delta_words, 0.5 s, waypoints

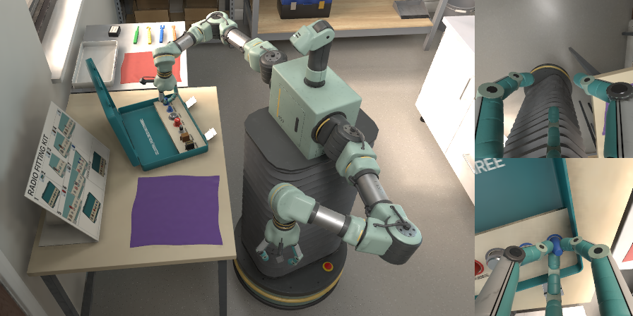R -286 1211 1464, -8 99 12, 35 -9 93, 11, tips 0 -9 146, 16 10 146, -11 7 146. L 134 1085 649, 0 100 0, -94 0 -35, 64, tips 0 40 147, 34 -20 147, -34 -20 147. Base. Camera 1259, 1 73 68, 100 -2 0

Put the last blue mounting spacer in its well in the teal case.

R left 3 down 7 near 1 tipaway 1 tipright 3 close 11t501511494i483491491m516493491 L right 0 tipaway 0 open 1t500500500i500500500m500500500 B500500500
